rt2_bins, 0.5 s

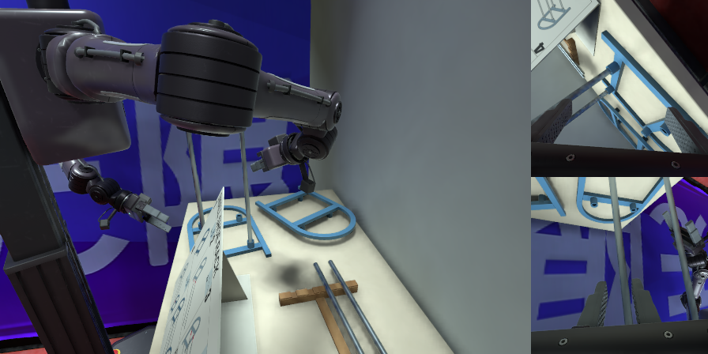R 408 -192 302, -13 86 -50, -99 -14 3, 28. L 184 25 100, 62 -61 -49, 13 69 -71, 110. Base. Camera 47 -797 579, 48 78 -40, 84 -54 -5

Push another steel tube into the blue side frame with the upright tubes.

0 138 81 79 58 129 105 189 128 128 128 128 128 128 0 128 128 128
